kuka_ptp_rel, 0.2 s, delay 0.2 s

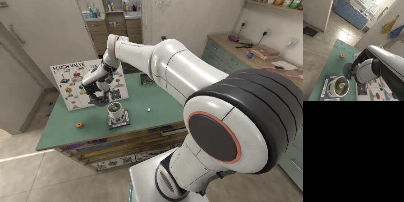R joints -12 -8 112 19 65 -87, 493 219 206, 2 2 -100, 42 91 3, 7, tips 22 51 176, 22 94 178, 9 64 89, -14 61 80, -31 60 72. Torso joints 462. Camera 14 128 647, 62 -25 -75, -37 -93 0

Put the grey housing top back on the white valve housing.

PTP_REL {A1 1.34, A2 -0.32, A3 1.84, A4 0.99, A5 -0.51, A6 -2.10}
GRIP(0.0)
